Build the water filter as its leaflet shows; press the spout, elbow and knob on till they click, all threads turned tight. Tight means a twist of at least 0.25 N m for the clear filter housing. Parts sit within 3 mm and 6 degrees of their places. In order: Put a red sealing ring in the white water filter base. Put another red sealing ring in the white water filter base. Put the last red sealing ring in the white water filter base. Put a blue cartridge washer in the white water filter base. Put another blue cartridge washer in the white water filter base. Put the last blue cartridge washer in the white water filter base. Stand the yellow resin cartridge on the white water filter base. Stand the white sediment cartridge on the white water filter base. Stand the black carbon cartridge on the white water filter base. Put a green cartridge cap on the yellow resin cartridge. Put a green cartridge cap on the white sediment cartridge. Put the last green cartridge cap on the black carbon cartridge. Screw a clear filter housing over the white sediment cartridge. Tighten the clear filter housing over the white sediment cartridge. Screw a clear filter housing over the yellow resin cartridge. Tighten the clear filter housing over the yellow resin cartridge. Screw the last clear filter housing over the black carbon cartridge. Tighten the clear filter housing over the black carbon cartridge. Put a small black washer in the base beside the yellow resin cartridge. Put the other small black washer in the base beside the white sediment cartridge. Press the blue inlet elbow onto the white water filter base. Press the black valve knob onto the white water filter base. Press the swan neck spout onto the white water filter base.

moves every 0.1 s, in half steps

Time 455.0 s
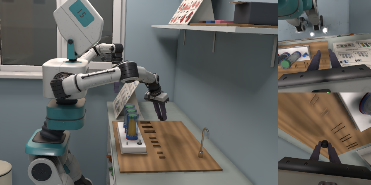C513 R537634667529591531427500568028e488556582 L467609714500600500483500599034e425550776

R450442422498488502500
R450444420498488502500
R450446418500488502500
R450446418500488502500
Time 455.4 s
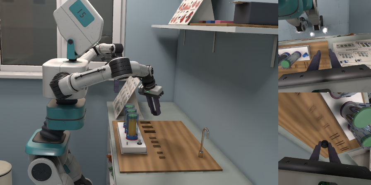C513 R525622649526591534421500561028e481550560 L467609714500600500483500599034e425550776

R448450418498488502500e450484414
R446452418498488502500e444490416
R446456416498488502500e440502416
R445460412500486502500e436512418
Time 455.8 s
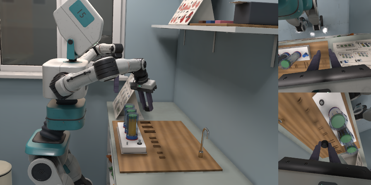C513 R513611631523591535416500554028e468548541 L467609714500600500483500599034e425550776

R446464412500486502500
R443470410498486502500
R443482408498486502500
R443494408500488502500
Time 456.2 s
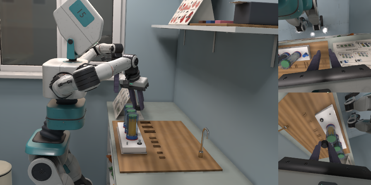C513 R501606611519591538411500545028e452555523 L467609714500600500483500599034e425550776

R446518412500488500500
R450546422500488500500
R466576444498492502500
R482596468498496502500 L500500500
